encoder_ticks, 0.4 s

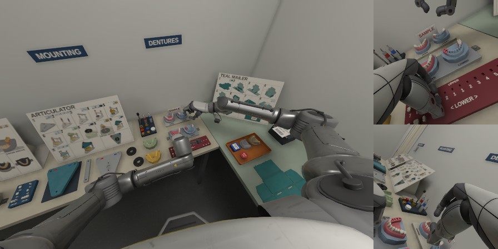R joints 44 57 -55 100 116 -20 -51, 669 -142 982, 25 50 -83, 38 74 56, 6, tips 17 35 123, 19 66 124, 7 47 80, -10 44 71. L joints 36 11 -71 96 -2 -90 96, 545 -80 853, 5 -13 -99, -98 -22 -2, 0, tips 18 -39 122, 19 -63 123, 7 -47 75, -11 -44 67. Torso joints 830. Base. Head -12 48. Camera 133 -19 1526, 65 -14 -75, -21 -98 0
2548,2697,1421,3183,3372,1823,1466,6,17,35,123,19,66,124,7,47,80,-10,44,71,2454,2169,1235,3145,2020,1023,3143,0,18,-39,122,19,-63,123,7,-47,75,-11,-44,67,830,0,0,2048,1907,2597

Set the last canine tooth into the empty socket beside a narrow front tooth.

2548,2697,1421,3183,3372,1823,1466,5,17,34,123,19,66,124,7,47,80,-10,44,72,2463,2172,1234,3157,2029,1012,3146,1,17,-37,122,18,-64,123,7,-47,77,-11,-44,70,830,0,0,2048,1907,2597
